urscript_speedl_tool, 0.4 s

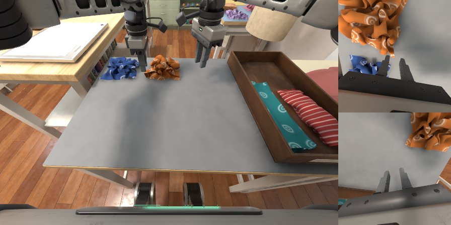R 116 242 421, 0 100 0, -36 0 93, 27. L -104 280 455, 0 100 0, -2 0 -100, 28. Base. Head 0 53. Camera 352, 0 80 61, 100 0 0

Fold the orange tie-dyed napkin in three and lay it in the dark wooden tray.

speedl(in_tool([0.000, 0.000, 0.000, 0.00, 0.00, 0.00]), a=5) # right
rq_move(192) # right
speedl(in_tool([0.002, -0.007, 0.013, 0.02, 0.00, 0.00]), a=5) # left
rq_move(175) # left
set_base([0.000, 0.000, 0.000])
set_head([0.00, 0.00])
